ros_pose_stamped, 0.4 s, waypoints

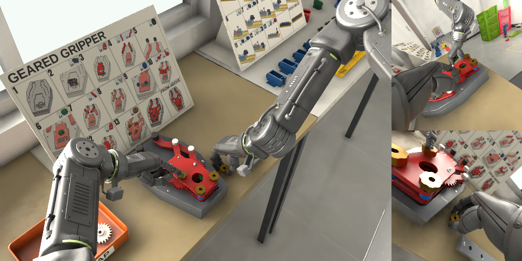R 451 -161 12, 0 0 -100, 99 -10 0, 16, tips 13 26 104, 20 54 105, 5 54 105, -8 34 49, -18 33 45. L 513 3 67, -31 -15 -94, 14 97 -20, 0, tips 27 -65 79, 24 -89 104, 4 -33 54, -8 -31 50, -19 -31 46. Base. Camera 199 316 701, 40 -56 -72, -80 -59 1
right_pose: {position: {x: 0.4515, y: -0.1614, z: 0.0120}, orientation: {x: -0.743, y: -0.670, z: 0.000, w: 0.003}}
right_gripper: {position: 0.0158}
right_thumb: {thumb_x: 0.0129, thumb_y: 0.0258, thumb_z: 0.1041}
right_index: {index_x: 0.0201, index_y: 0.0540, index_z: 0.1051}
right_middle: {middle_x: 0.0049, middle_y: 0.0544, middle_z: 0.1046}
right_ring: {ring_x: -0.0081, ring_y: 0.0337, ring_z: 0.0495}
right_little: {little_x: -0.0178, little_y: 0.0330, little_z: 0.0447}
left_pose: {position: {x: 0.5134, y: 0.0027, z: 0.0672}, orientation: {x: -0.087, y: -0.981, z: 0.090, w: 0.151}}
left_gripper: {position: 0.0000}
left_thumb: {thumb_x: 0.0271, thumb_y: -0.0652, thumb_z: 0.0795}
left_index: {index_x: 0.0240, index_y: -0.0888, index_z: 0.1041}
left_middle: {middle_x: 0.0043, middle_y: -0.0335, middle_z: 0.0538}
left_ring: {ring_x: -0.0082, ring_y: -0.0311, ring_z: 0.0496}
left_little: {little_x: -0.0187, little_y: -0.0314, little_z: 0.0458}
base: {forward: 0.0000, left: 0.0000, turn_left: 0.000}

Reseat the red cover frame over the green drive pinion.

right_pose: {position: {x: 0.4529, y: -0.1606, z: 0.0373}, orientation: {x: -0.680, y: -0.734, z: 0.002, w: 0.004}}
right_gripper: {position: 0.0010}
right_thumb: {thumb_x: 0.0136, thumb_y: 0.0365, thumb_z: 0.1008}
right_index: {index_x: 0.0190, index_y: 0.0484, index_z: 0.1037}
right_middle: {middle_x: 0.0049, middle_y: 0.0499, middle_z: 0.1031}
right_ring: {ring_x: -0.0083, ring_y: 0.0343, ring_z: 0.0480}
right_little: {little_x: -0.0179, little_y: 0.0340, little_z: 0.0435}
left_pose: {position: {x: 0.4748, y: 0.0063, z: 0.0803}, orientation: {x: 0.049, y: -0.986, z: 0.102, w: 0.126}}
left_thumb: {thumb_x: 0.0270, thumb_y: -0.0652, thumb_z: 0.0794}
left_index: {index_x: 0.0221, index_y: -0.0988, index_z: 0.0995}
left_middle: {middle_x: 0.0042, middle_y: -0.0335, middle_z: 0.0537}
left_ring: {ring_x: -0.0084, ring_y: -0.0316, ring_z: 0.0488}
left_little: {little_x: -0.0180, little_y: -0.0311, little_z: 0.0461}
base: {forward: 0.0001, left: -0.0001, turn_left: 0.000}
